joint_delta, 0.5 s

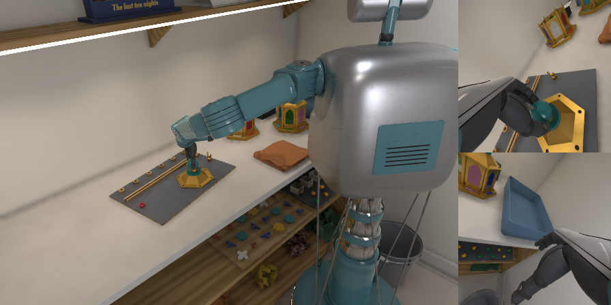R joints 10 26 -5 139 19 -102 23, 399 -253 142, 0 0 -100, 100 0 0, 96, tips 15 -12 123, 21 106 124, 4 106 125. L joints 99 131 -120 105 100 -29 -28, 207 605 86, 2 -2 -100, -99 -15 -2, 47, tips 16 -14 125, 21 -76 125, 4 -75 125. Torso joints 348. Base. Camera -878 512 733, 87 -4 -50, -8 -100 -6

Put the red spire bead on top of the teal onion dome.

L498501505502500498501508t500503500i500495500m500492500 B500500500
